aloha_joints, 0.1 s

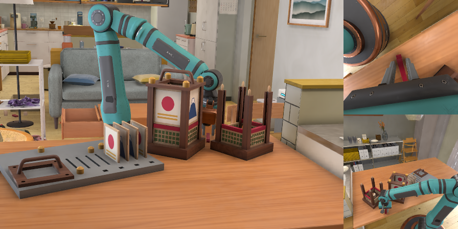R joints -42 -14 134 0 60 74, 361 265 20, 1 0 -100, 53 85 0, 28. Camera 1846 -696 519, -86 45 -24, 46 89 3
[-0.726, -0.247, 2.337, -0.005, 1.044, 1.285, 0.25]

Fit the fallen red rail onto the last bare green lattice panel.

[-0.726, -0.244, 2.345, -0.005, 1.033, 1.286, 0.25]
